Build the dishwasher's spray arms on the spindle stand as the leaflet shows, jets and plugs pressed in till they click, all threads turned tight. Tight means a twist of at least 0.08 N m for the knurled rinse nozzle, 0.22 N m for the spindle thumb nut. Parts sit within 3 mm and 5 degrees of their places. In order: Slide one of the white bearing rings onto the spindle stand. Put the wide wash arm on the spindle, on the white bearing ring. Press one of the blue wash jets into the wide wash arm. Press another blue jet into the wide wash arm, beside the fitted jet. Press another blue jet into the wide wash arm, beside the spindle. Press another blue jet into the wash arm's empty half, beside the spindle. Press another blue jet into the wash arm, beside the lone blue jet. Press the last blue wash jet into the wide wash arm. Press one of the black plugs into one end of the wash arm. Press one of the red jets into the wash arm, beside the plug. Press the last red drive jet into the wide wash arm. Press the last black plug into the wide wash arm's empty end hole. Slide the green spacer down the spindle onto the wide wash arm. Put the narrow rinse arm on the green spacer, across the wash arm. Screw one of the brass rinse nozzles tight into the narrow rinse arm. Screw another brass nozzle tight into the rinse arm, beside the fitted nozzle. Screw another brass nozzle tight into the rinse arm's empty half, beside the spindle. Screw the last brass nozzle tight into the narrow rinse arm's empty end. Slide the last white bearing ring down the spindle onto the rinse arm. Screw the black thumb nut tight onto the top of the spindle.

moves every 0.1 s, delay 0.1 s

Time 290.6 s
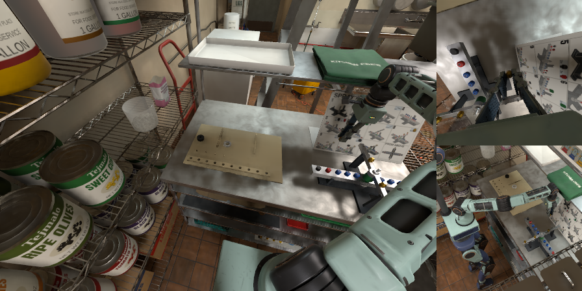C548 R642626380501600505523495597016e609551295

B500468501
B500468500
B500470500
B500474500
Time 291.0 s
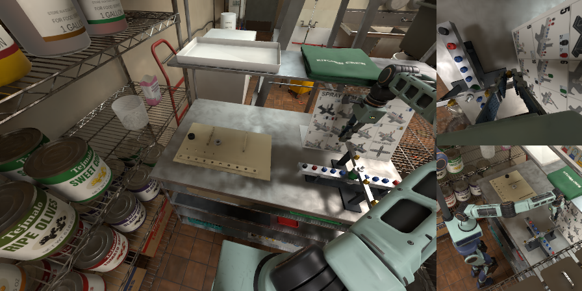C548 R642626380501600505523495597016e609551295

B500480500
B500486500
B500493500
hold
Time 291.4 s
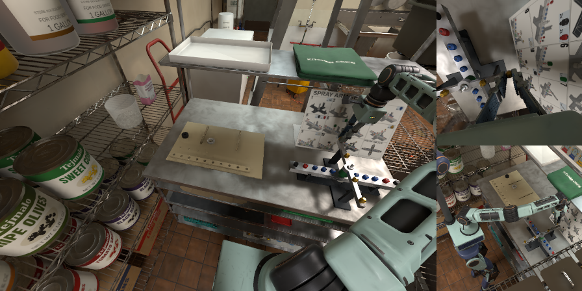C548 R642626380501600505523495597016e610552295

hold
R499501500 B500500500
hold
R500501500
